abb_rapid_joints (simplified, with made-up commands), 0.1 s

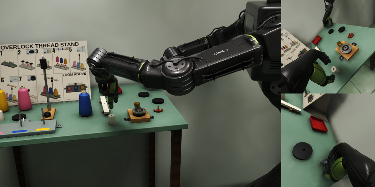R joints 37 62 -58 101 26 -55 65, 516 -358 811, 9 -2 -100, 96 -25 9, 7, tips 17 31 106, 18 62 108, 6 43 74, -10 40 66, -21 39 60. L joints 69 21 -62 54 95 -75 -61, 591 91 901, -1 -1 -100, -9 100 -1, 41, tips 15 -19 124, 23 -75 125, 6 -75 126, -10 -40 66, -21 -39 59. Torso joints 427. Base. Camera 285 1137 1332, 17 -92 -34, -98 -18 -1
T_ROB_R: MoveAbsJ [37.2,62.0,-57.6,101.5,26.3,-55.0,65.3], v10, fine, tool0;
T_ROB_R: g_MoveTo 6.8;
T_ROB_R: Set_thumb [17.2,30.8,106.4];
T_ROB_R: Set_index [17.8,61.8,107.9];
T_ROB_R: Set_middle [6.3,43.3,74.3];
T_ROB_R: Set_ring [-10.2,40.2,66.3];
T_ROB_R: Set_little [-21.4,39.2,60.0];
T_ROB_L: MoveAbsJ [69.0,20.9,-61.7,53.6,94.9,-74.6,-61.1], v10, fine, tool0;
T_ROB_L: g_MoveTo 41.4;
T_ROB_L: Set_thumb [15.5,-18.6,124.3];
T_ROB_L: Set_index [23.4,-74.6,125.0];
T_ROB_L: Set_middle [6.4,-75.5,125.6];
T_ROB_L: Set_ring [-9.8,-40.3,65.7];
T_ROB_L: Set_little [-21.3,-38.6,59.0];
Set_torso [427.4];
Set_base [0.0,0.0,0.0];

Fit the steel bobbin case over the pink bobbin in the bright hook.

T_ROB_R: g_MoveTo 3.1;
T_ROB_R: Set_thumb [17.2,32.8,106.4];
T_ROB_R: Set_index [17.8,56.8,107.9];
T_ROB_R: Set_middle [6.3,43.4,74.5];
T_ROB_R: Set_little [-21.1,39.3,60.1];
T_ROB_L: g_MoveTo 41.2;
T_ROB_L: Set_thumb [15.2,-18.7,124.3];
T_ROB_L: Set_index [23.5,-74.3,125.3];
T_ROB_L: Set_middle [5.9,-75.8,125.5];
T_ROB_L: Set_ring [-9.9,-40.3,65.4];
T_ROB_L: Set_little [-20.8,-38.7,58.3];
